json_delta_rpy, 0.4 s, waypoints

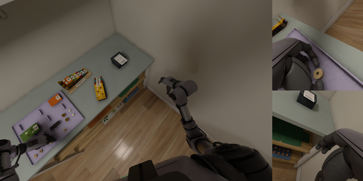R 410 -300 146, 0 0 -100, 99 15 0, 88, tips 15 -4 125, 25 98 125, 5 99 125, -11 40 66, -27 37 59. L 293 629 2, 0 0 -100, -24 97 0, 15, tips 15 -25 108, 23 -67 110, 5 -43 75, -11 -40 66, -27 -38 60. Base. Head -17 69. Camera 213 -16 784, 35 -11 -93, -29 -96 0

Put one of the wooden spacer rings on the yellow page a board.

{"right": {"position": {"x": -0.1, "y": -0.2, "z": 0.0}, "grip": 0.92, "thumb": {"thumb_x": 0.2, "thumb_y": 0.3, "thumb_z": 0.1}, "index": {"index_x": 0.4, "index_y": -0.5, "index_z": 0.0}, "middle": {"middle_x": 0.0, "middle_y": 0.2, "middle_z": 0.0}, "ring": {"ring_x": -0.1, "ring_y": 0.0, "ring_z": 0.1}, "little": {"little_x": -0.3, "little_y": -0.1, "little_z": 0.1}}, "left": {"position": {"x": -0.2, "y": -1.0, "z": -0.2}, "rotation": {"roll": 0.2, "pitch": 0.0, "yaw": 0.0}, "grip": 0.08, "thumb": {"thumb_x": 0.0, "thumb_y": -4.4, "thumb_z": -0.1}, "index": {"index_x": -1.0, "index_y": 5.1, "index_z": -0.1}, "middle": {"middle_x": 0.0, "middle_y": 0.0, "middle_z": 0.1}, "ring": {"ring_x": 0.0, "ring_y": 0.0, "ring_z": -0.7}, "little": {"little_x": 0.0, "little_y": 0.0, "little_z": 0.1}}, "head": {"pan": 0.1, "tilt": 0.0}}
